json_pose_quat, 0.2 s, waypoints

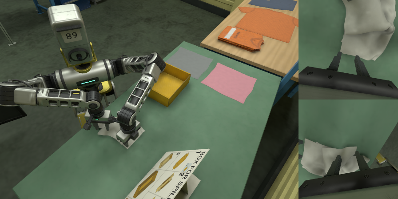R 364 2 875, 2 -1 -100, -46 -89 0, 44. L 479 108 859, -1 0 -100, -48 88 0, 41. Base. Camera 868 27 1622, -59 27 -76, 40 92 2
{"right": {"position": [0.364, 0.002, 0.875], "rotation": [0.005, 0.972, -0.235, 0.010], "gripper": 0.044}, "left": {"position": [0.479, 0.108, 0.859], "rotation": [0.006, 0.249, -0.969, 0.001], "gripper": 0.041}, "base": [0.000, 0.000, 0.000]}

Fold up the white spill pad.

{"right": {"position": [0.366, -0.002, 0.839], "rotation": [0.003, 0.963, -0.269, 0.001]}, "left": {"position": [0.479, 0.107, 0.837], "rotation": [0.003, 0.248, -0.969, 0.001]}}
